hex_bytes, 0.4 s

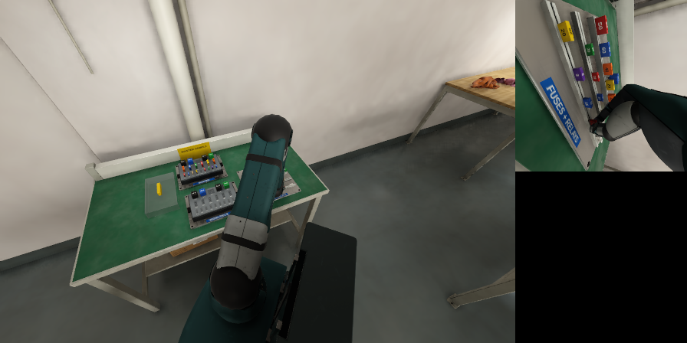R 132 788 648, 58 78 25, -39 0 92, 0, tips 15 37 125, 16 52 126, 7 43 69. Base. Head -68 46. Camera 1618, 0 72 69, 100 0 0

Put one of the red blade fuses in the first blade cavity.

79680177A800800800FFF8008008008008008008008007CF800800800800800
